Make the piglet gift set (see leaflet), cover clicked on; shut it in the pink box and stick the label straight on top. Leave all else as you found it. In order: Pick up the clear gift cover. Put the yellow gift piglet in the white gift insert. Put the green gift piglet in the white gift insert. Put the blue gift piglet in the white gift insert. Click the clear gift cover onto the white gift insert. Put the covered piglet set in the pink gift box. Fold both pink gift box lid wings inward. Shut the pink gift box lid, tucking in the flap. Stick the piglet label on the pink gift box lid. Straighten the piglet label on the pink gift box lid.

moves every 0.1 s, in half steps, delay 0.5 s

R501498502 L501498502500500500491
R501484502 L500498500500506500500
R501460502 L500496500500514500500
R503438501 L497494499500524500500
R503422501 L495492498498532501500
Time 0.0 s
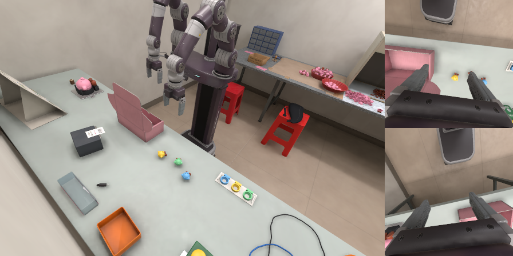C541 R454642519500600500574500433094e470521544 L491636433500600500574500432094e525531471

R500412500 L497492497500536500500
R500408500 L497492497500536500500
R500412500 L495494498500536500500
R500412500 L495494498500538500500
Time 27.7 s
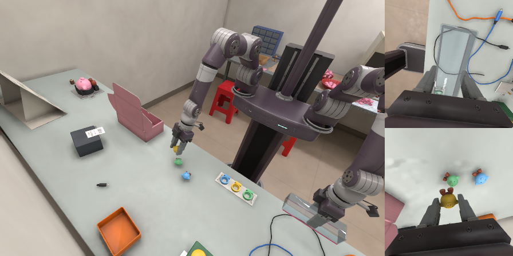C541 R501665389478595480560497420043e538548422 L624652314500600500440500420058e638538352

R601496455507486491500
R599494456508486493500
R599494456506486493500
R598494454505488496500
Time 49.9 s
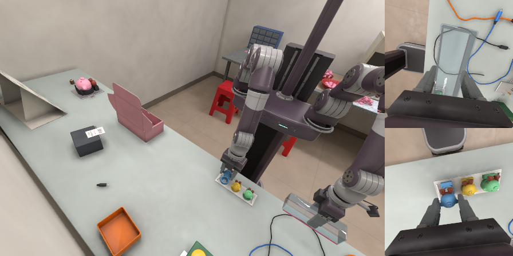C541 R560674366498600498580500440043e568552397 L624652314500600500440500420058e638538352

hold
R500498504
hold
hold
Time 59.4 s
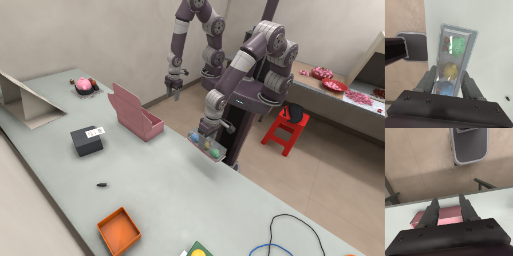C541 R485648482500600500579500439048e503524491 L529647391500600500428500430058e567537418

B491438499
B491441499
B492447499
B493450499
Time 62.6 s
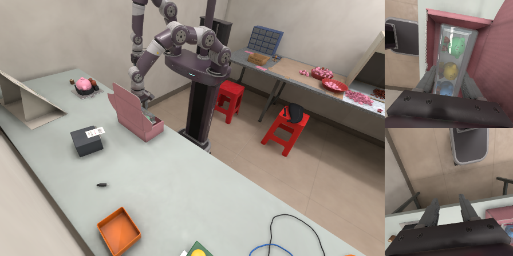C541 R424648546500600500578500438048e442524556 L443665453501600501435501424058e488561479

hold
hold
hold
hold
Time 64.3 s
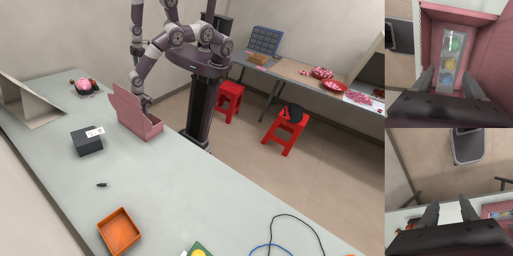C541 R424635547500600500578500438048e442511556 L443668453500600500435500424067e485561477

R493498481497488508500 L508456510
R495498487498490505500 L507466508
R500498496499496503500e491498493 Le501494502
R501498497499498503500 L504494500498500501473
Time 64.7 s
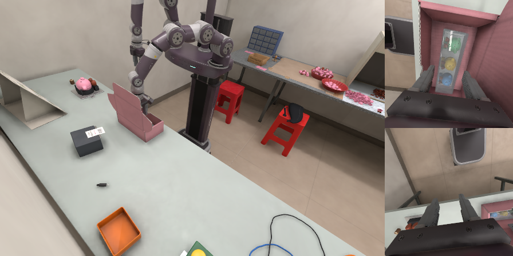C541 R424635546500600500578500438048e442511556 L443668453500600500435500424067e485561477

R493498483497490508500 L518472501493498503500
R484498465493478514500 L535446501485498506500
R479498454488474518500 L543444485478496511500
R479498448483474517500 L547458466474494515500
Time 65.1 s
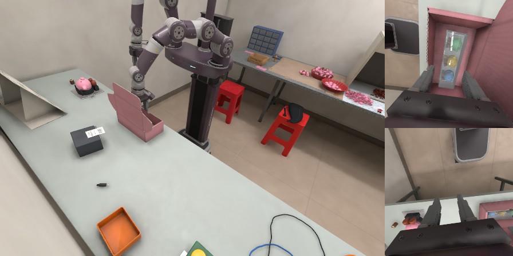C541 R422635544497600499582502443040e442511555 L444662454500600500435500424067e487555478

R479498442478474515500 L545466456477492522500
R478500435475476512500e485512489 L540468456483492528500
R476498436472478511500 L539468463493490531500
R479496437471478507500 L539470467502490532500
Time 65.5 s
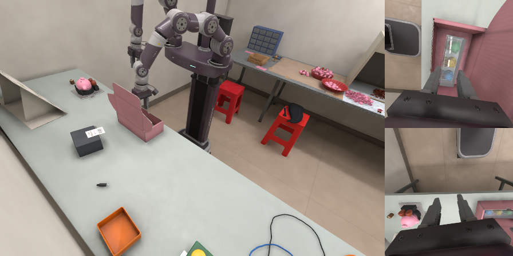C541 R419635537488599493589507454040e442511551 L450654453495599490437489423040e491543481

R481494441471480503500 L533472469506490530500
R481496447474484500500 L528480474509490527500
R482498451474484500500 L524482480512490525500
R484496448473482498500 L527480481517490526500
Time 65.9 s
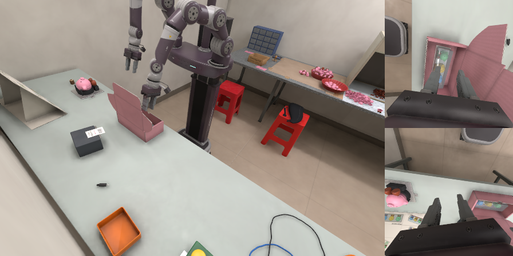C541 R414635525482596476594510468040e439512549 L457648445480595477445469423040e500536481

R484494444472478494500 L529478480519490527500
R484494444472476494500 L528478478522492528500
R482496445474474493500 L524480475524494527500
R485496446477472492500 L519482471525496524500
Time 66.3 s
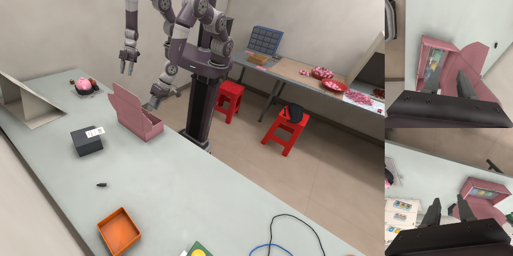C541 R409635513485588456598506480040e433516547 L464642438461589479459462417040e507527472

R487496451480472493500 L510484466527500524500
R486496454483470494500 L504488462527506524500
R487496456485468495500 L500492457527512519500
R486498460488466498500 L496494452525518514500
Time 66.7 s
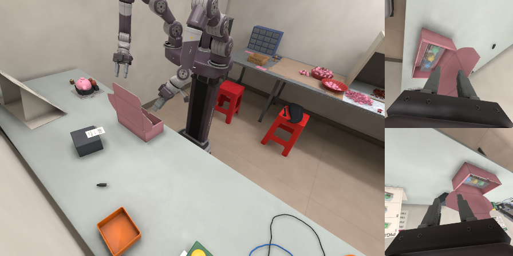C541 R405634500498578438600500496040e426522547 L470638433444582488472468409040e516526464

R487500462492464501500 L497496449522524506500
R488500464496466501500 L500498451517528500500
R488500466499466503500 L500500457510526494500
R487500468500468506500 L502500467505520491500
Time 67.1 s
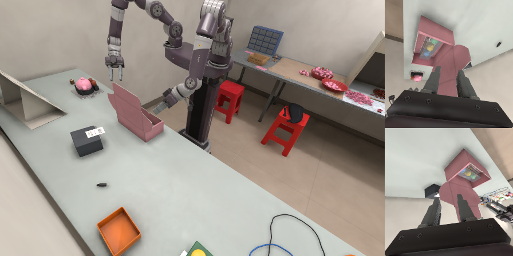C541 R402634489517569430598495519040e419531544 L471635425430571505475482405040e525531454

R489500472503472507500 L501498480501514493500
R492500480503476507500 L501498493
R496500489502484506500
R499498496
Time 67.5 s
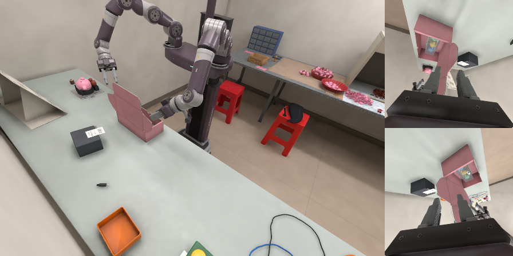C541 R399634480536566434589497545040e415540540 L471634414432567529457496410040e527545445

R500498500
L501498502500500500500
hold
hold
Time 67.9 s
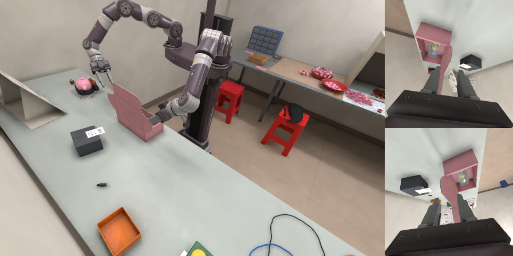C541 R397635474545570444578500563040e414548535 L471635410438569536450500414040e526553442

hold
hold
L501498504
hold
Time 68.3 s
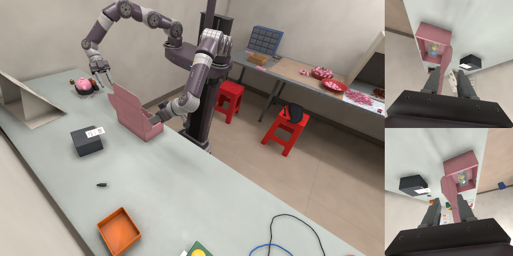C541 R396635473545570445577500564040e414549534 L471634410438569536450500414040e526553442

hold
R508512482500496500497 L487514512500496500497
R515526462500494500500 L474532521500494500500
R521536457498496501500 L465542525500494500500
R526538462498500501497 L465540525500494500497
R526530474498510501500 L479526522498486501500
R523520488498520501497 L493510520498474501497
R520508501500530500500 L504502520500468500500
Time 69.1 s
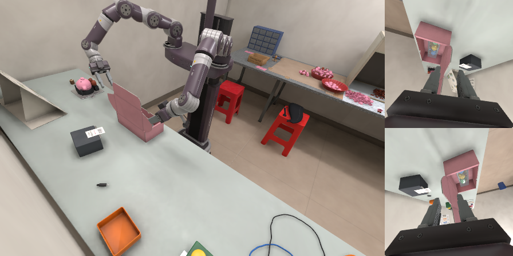C541 R397636472546570446576500564037e414550533 L470636411437569535451499413038e525554442

R514498507500536500497 L509498516500466500497
R513498510501538502500 L508498514500464500500
R514498507501536502497 L504498516500464500497
R516498507500536500500 L505498517500464500500
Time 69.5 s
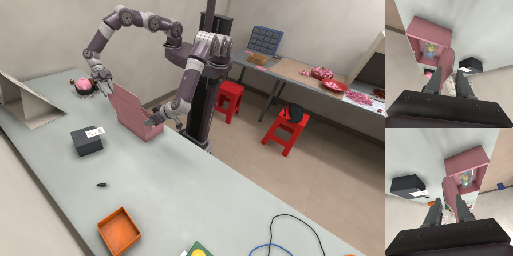C541 R402644463546570445577500564034e415557527 L462644416435569531457500410034e521556444

R516498507500538500497 L505498517500464500497
R516498507500538500500 L502498516500462500500
R517498504500538500497 L499498518500462500497
R515498500500538500500 L499500518500464500500
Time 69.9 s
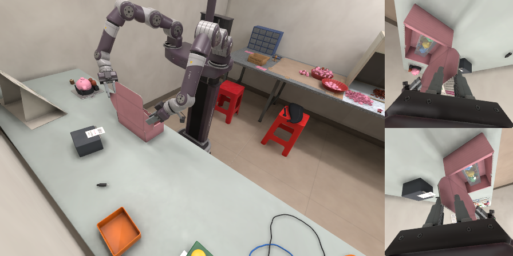C541 R405645464530570435591500542028e418549527 L463645419429569513482500402028e521547447

R514498498501536502497 L496500517500464500497
R514498498501536502500 L493500516500464500500
R514498498498538501497 L493498516501464502497
R516498496498538501500 L491498516501462502500
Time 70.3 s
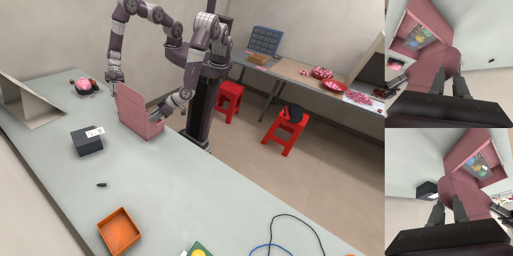C541 R409645466509570429599500512020e425541526 L464645422428569490513500401020e518540452

R515498494501538502497e526498485 L490498513500464500497e454496531
R515498494501538502500 L490498513500464500500
R514498492499538503500 L488500513498462501500
R513498490498538501500 L486500512498462501500
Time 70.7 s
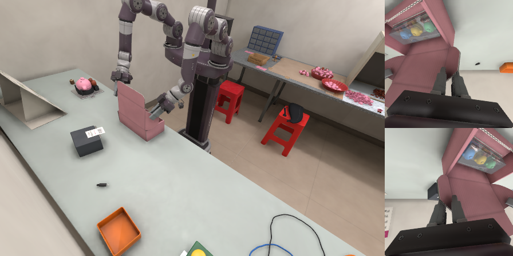C541 R411645466491570429599500488017e430539523 L464645425433570473537500407017e513538457

R513496488500536500500 L485498510499466503500
R511496489501530502500 L486498508499472503500
R508496493499522503500 L491498504498480501500
R504496494498512501500 L493498503500490500500
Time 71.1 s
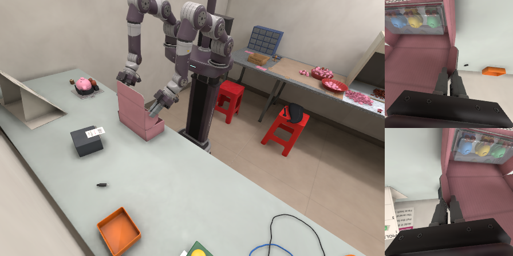C541 R415645465471570435592500460012e440538517 L462645428443570457561500421012e505536464

L494498500501496502500
hold
R502498499
L498500501498500501500
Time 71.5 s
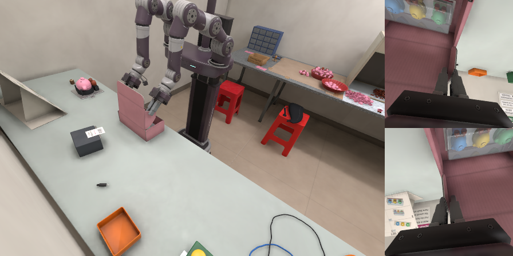C541 R417645464456570444578500438012e450538512 L460645431456570443579500438012e497537472

R507500508495500504500 L502502506495502504500
R512502514491502506500 L507504512492502507500
R513502516491502506500 L508502514492502507500
R513500516494502507500 L508502514492504507500
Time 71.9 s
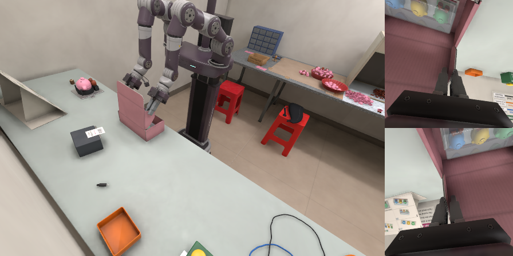C541 R418645463453570447575500434012e452538511 L459645431459570441582500443012e496537474

R509498511495502504500
hold
hold
R502500499500500500497 L499498503500500500497
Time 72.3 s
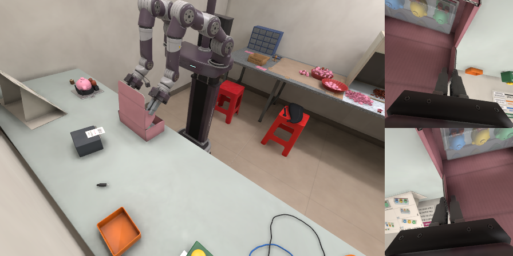C541 R419646465451567445574500433012e453539510 L460645432457567439582500442012e495538474

hold
R503498501500500500497 L501500502500500500497
hold
R504500499500498500500 L498500505498502501500
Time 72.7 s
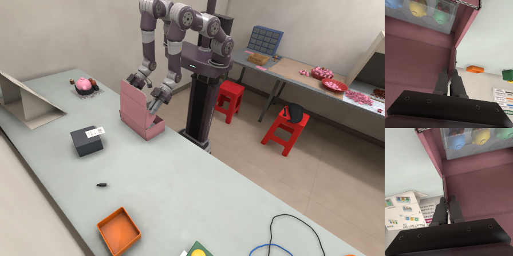C541 R420646467448564443574499432012e454541509 L461646434454564438581500441012e494540474

R508504503495496504500 L502504510493502505500
R515510509489496509500 L507510517489504511500
R521516515480496515500 L511518522483504516500
R525524520477494518500 L514524524478506520500
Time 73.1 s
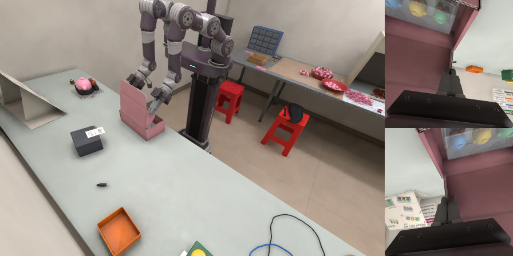C541 R420646467448564444573500432006e454541509 L462646433455564438581500441003e494540474

R525530518475494519500 L512530525477506522500
R525532518473494519500 L510532524475506523500
R522536517473492519500 L509536522474506521500
R520538513473492519500 L506536521476508520500
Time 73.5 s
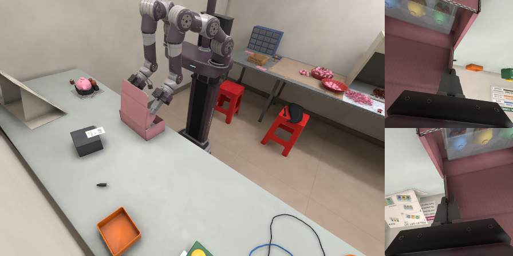C541 R421647468445559441573500432006e455544508 L463647435452559435581501441003e492543474

R518538512475492519500 L506538519476508520500
R516538509477492518500 L502536516478508520500
R513532506482492514500 L499530513483506516500
R512524504489494509500 L498520512487506512500
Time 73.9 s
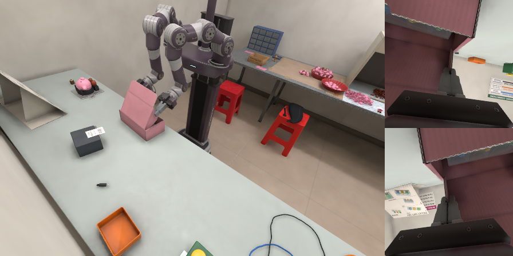C541 R425653474438534430574497433006e458569503 L467653440442534426580503440003e487570475

R510514503 L497510510493506505500
hold
L494500507499504498500
hold
